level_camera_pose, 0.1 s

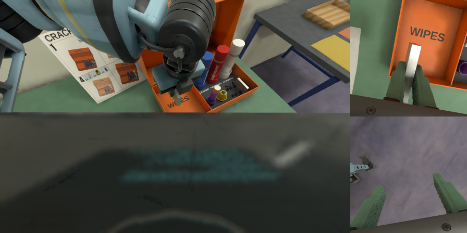R 671 298 -98, 1 100 1, 96 -1 -29, 71. L -2 305 223, -10 98 19, 89 0 45, 12. Base. Head 0 66. Camera 523, 0 91 41, 100 0 0
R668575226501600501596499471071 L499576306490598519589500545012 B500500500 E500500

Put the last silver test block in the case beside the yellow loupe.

R668574226501600501596499471071 L499576306490598519589500545008 B516466500 E501499
